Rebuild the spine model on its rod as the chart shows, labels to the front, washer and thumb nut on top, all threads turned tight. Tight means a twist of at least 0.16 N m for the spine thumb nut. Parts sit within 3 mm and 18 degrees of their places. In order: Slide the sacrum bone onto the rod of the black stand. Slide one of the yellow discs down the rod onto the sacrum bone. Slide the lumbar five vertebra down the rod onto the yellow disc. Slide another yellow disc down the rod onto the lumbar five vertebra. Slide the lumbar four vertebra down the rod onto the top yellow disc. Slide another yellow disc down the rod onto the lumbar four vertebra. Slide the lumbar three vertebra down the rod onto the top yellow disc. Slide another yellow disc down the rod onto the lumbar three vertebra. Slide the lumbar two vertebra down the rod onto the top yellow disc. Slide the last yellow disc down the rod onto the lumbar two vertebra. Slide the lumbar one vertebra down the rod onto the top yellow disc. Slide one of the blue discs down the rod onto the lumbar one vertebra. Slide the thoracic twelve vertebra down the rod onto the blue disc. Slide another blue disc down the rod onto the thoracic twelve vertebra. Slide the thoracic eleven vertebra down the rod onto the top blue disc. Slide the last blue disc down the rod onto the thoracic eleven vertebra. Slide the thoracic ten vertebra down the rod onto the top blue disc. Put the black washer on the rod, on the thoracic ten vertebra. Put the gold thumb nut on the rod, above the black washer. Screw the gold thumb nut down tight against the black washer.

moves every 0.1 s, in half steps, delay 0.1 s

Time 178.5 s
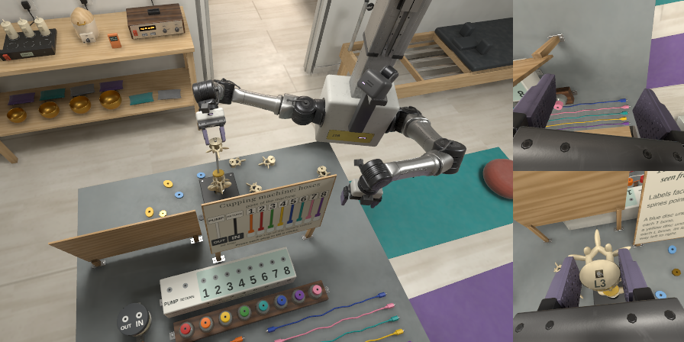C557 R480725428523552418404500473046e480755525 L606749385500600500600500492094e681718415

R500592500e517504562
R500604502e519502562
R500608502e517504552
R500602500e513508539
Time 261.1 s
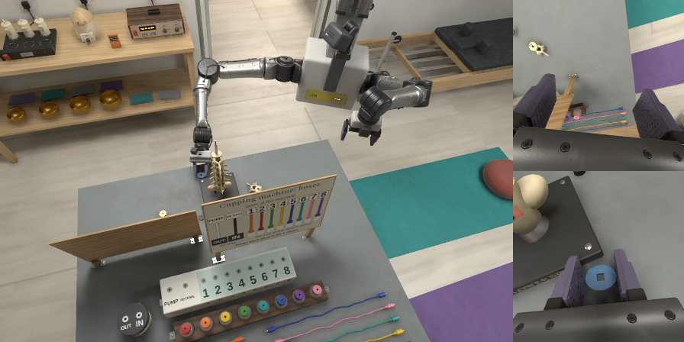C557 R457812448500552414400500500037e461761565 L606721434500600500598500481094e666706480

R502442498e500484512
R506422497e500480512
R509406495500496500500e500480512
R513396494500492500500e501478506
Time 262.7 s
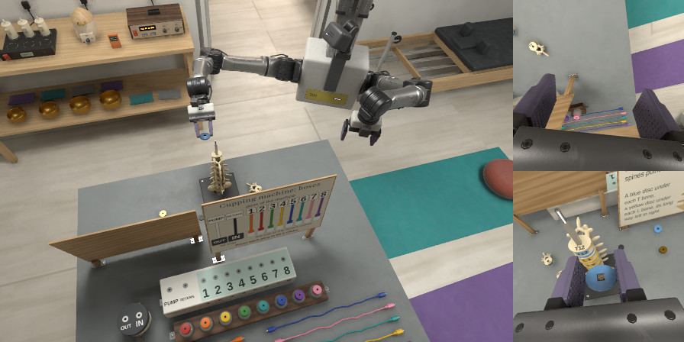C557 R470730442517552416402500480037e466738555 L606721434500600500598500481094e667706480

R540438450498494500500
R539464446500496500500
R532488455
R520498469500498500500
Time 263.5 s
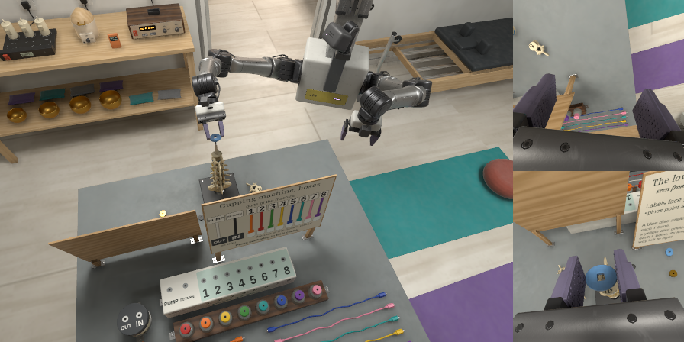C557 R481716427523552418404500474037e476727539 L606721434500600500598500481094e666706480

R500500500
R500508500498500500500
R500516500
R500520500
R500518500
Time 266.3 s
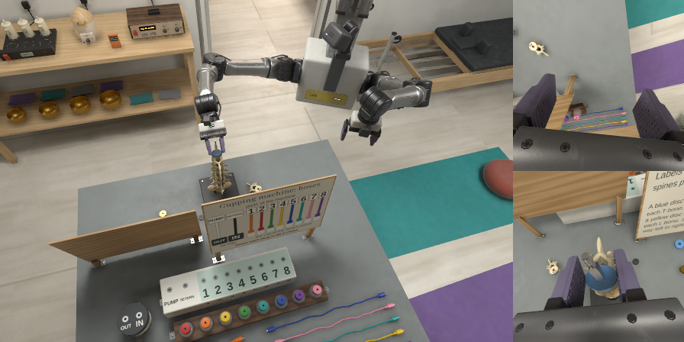C557 R481739427523551417404500473037e469737544 L606721434500600500598500481094e666706480

hold
hold
hold
hold
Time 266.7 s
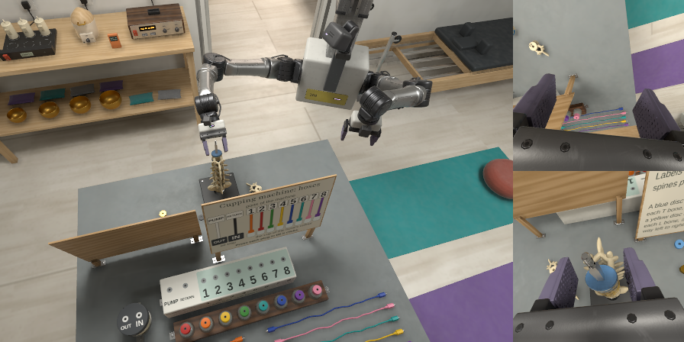C557 R481739427523551417404500473057e469737544 L606721434500600500598500481094e666706480

hold
R499496508
R495492521
R492484542
R491476566
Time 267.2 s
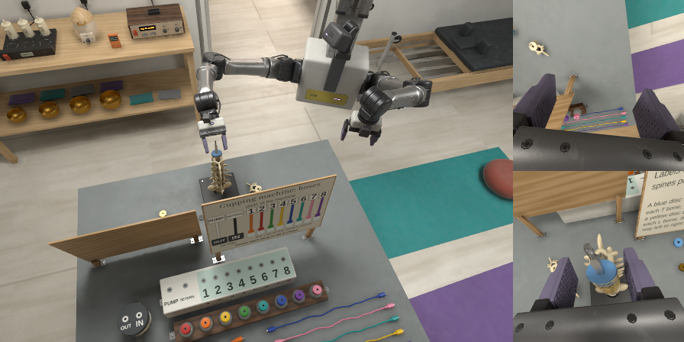C557 R480737430523551417404500473057e469737546 L606721434500600500598500481094e666706480

R499468583500498500500
R515464593502494500500
R532466584504492501500
R547472564506490501500
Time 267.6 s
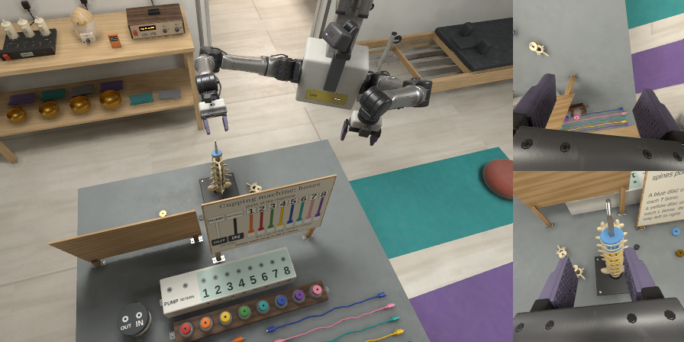C557 R481730449525552418404500471057e464739559 L606721434500600500598500481094e666706480

R563478532506488501500
R574484498504488501500e511470480
R582492467504486501500
R583500444506486503500
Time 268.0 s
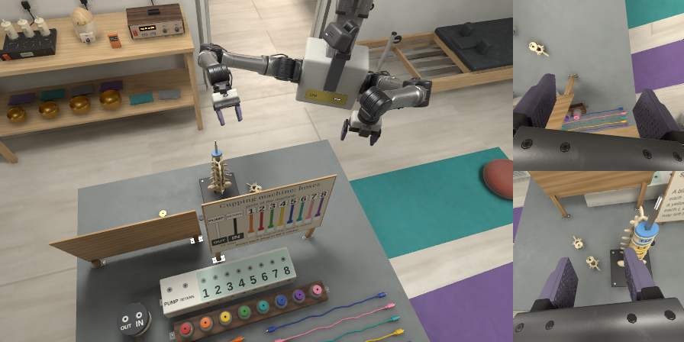C557 R496726453531555422407500463057e465737562 L606721434500600500598500481094e666706480

R582520434506486503500
R578540435506484503500
R567562442506484503500
R560578451504486501500e517508449
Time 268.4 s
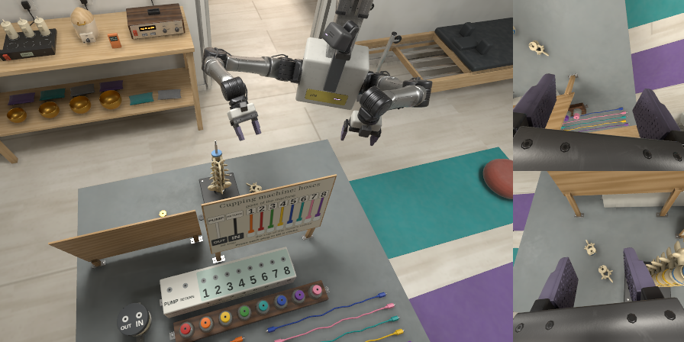C557 R513732439538560430412500452057e470732547 L606721434500600500598500481094e666706480

R549590461504486501500e512516458
R542598470505486503500
R537602473505486503500
R537602475505486503500
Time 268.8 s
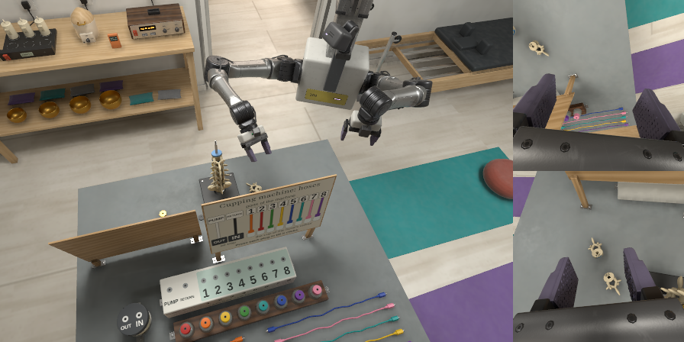C557 R523752431544563436418500443057e473735537 L606721434500600500598500481094e666706480

R535602475505486505500
R535602475505486505500
R533604475505486503500e518536457
R531602476505486503500e521536459
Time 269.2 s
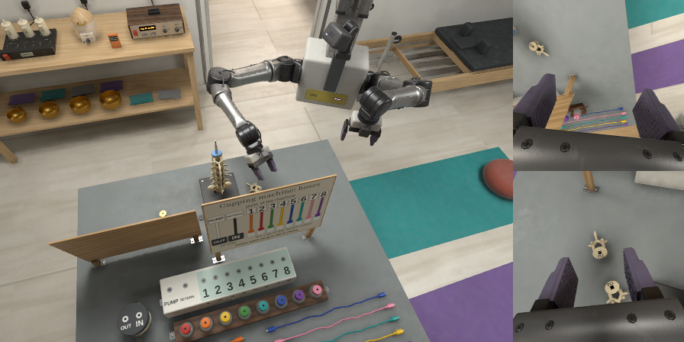C557 R531775425548567444424500435057e476744527 L606721434500600500598500481094e666706480

R529598478505486503500
R526588480505490503500
R520570485503494504500
R513550490500496502500
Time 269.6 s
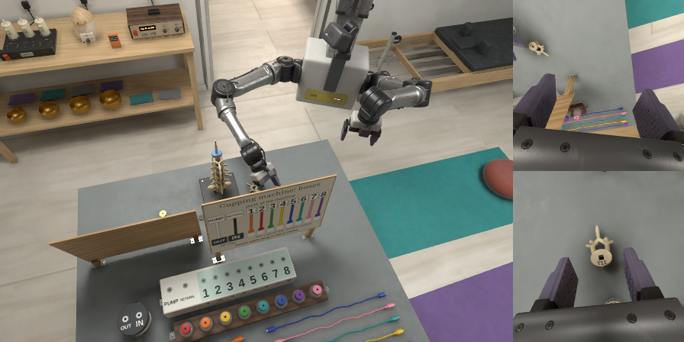C557 R537795421551570451431500428057e481752519 L606721434500600500598500481094e666706480

R505530493
R504510497
hold
hold
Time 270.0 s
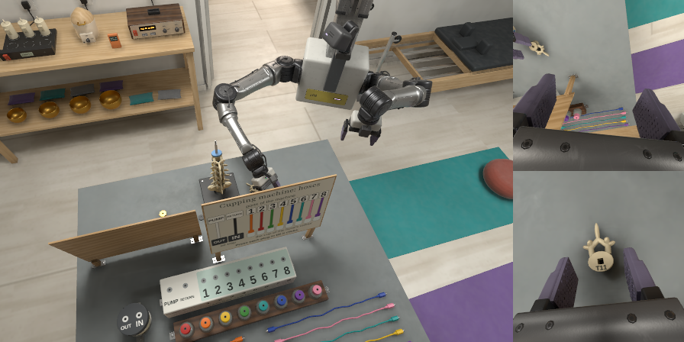C557 R539801419552570451432500427057e482756516 L606721434500600500598500481094e666706480

hold
R503512495
R509524491
R515536490502498500500
R515540490
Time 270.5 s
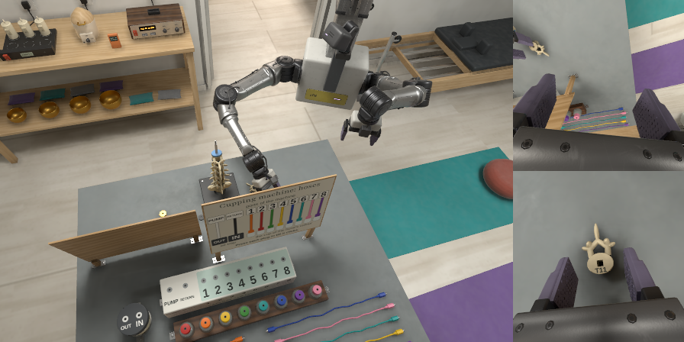C557 R540803418552570451432500427057e483757515 L606721434500600500598500481094e666706480

R511536490
R505526493
R502514498
hold
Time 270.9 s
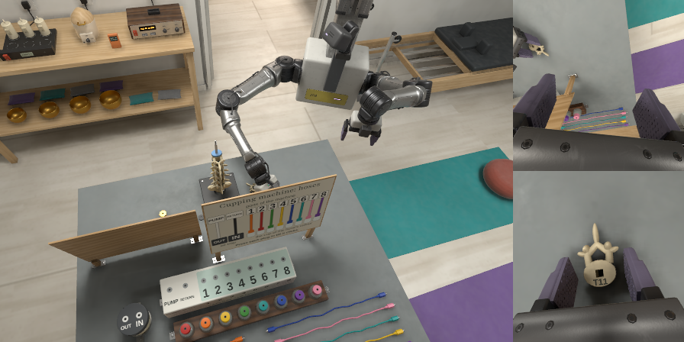C557 R542811416552571452432500426057e486762512 L606721434500600500598500481094e666706480

hold
hold
R500500500500500500470
hold
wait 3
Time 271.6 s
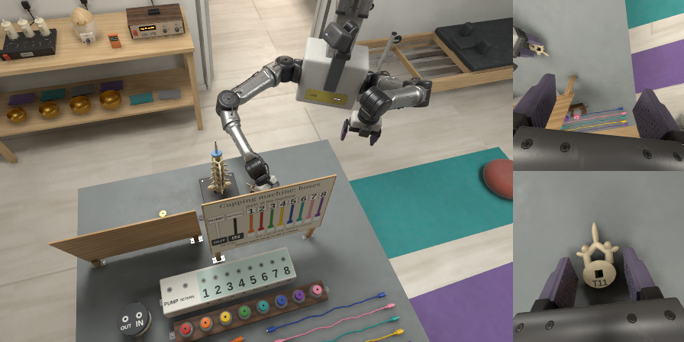C557 R542811416552571452432500427053e486762512 L606721434500600500598500481094e666706480

hold
hold
hold
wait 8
R500486500
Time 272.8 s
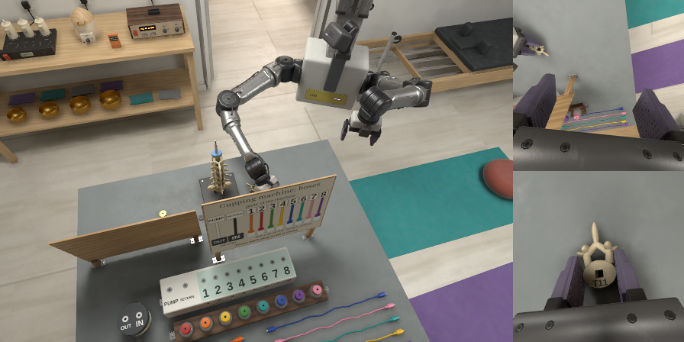C557 R542811416552571452432500427037e486762512 L606721434500600500598500481094e666706480

R500468500
R494444501e497466505
R490424501500502500500
R482408502500506500500
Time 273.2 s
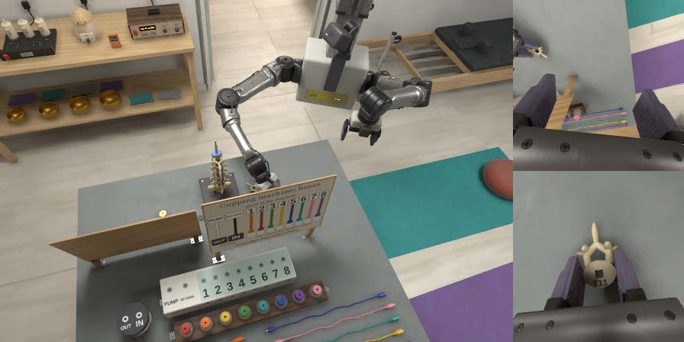C557 R542805417552571452432500427037e485758512 L606721434500600500598500481094e666706480

R476402503500508500500
R472398504500512500500
R472396504500514500500
R468396504500516500500e497444521
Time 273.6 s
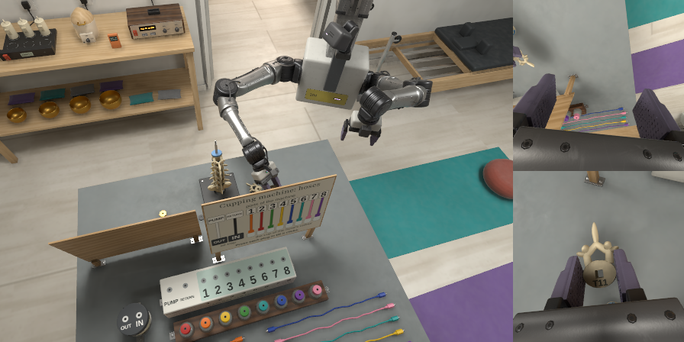C557 R537784417549571449428500431037e483747516 L606721434500600500598500481094e667706480

R466400505500516500500e499446522
R466400505500516500500e501450520
R466400505500514500500e504452518
R466398505500514500500e506454517
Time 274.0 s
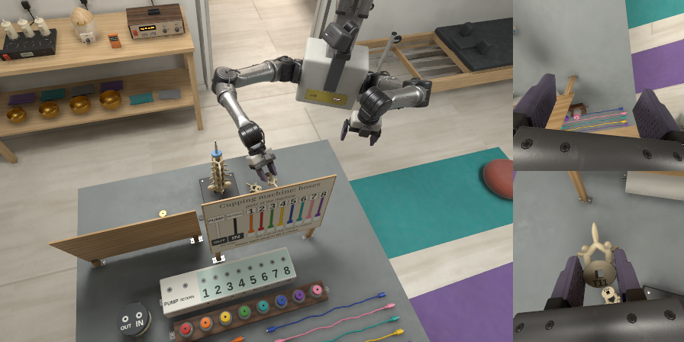C557 R530761418542571443420500440037e483736521 L606721434500600500598500481094e666706480

R466400505500516500500
R466398505500516500500
R464400505500516502500
R455404508500516502500
